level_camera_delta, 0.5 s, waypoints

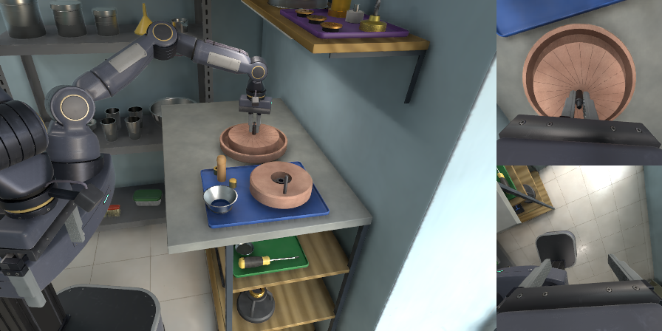R -276 422 342, 0 100 0, -5 0 -100, 110. L 42 580 1104, 0 100 0, -99 0 13, 13. Camera 653, 2 56 83, 100 -3 0

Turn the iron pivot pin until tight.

R500500500500500500500 L500500499500587500496
